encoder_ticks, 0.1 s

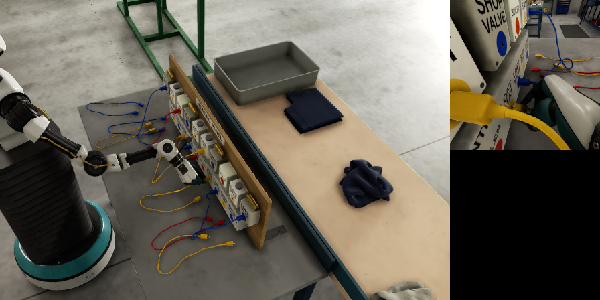R joints 31 35 58 -17 -65 119, 530 -671 69, 59 -26 -77, -40 -92 1, 2, tips 14 35 124, 16 59 125, 7 45 63, -10 43 55, -22 42 51. Torso joints 369. Base. Camera -224 -1583 1506, 48 50 -72, 75 -66 4
2399,2445,2712,1860,1307,3405,2,14,35,124,16,59,125,7,45,63,-10,43,55,-22,42,51,369,0,0,2048

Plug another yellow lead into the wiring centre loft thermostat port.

2402,2444,2707,1859,1311,3404,0,17,56,115,19,38,116,7,45,63,-10,44,55,-21,41,51,369,0,0,2048
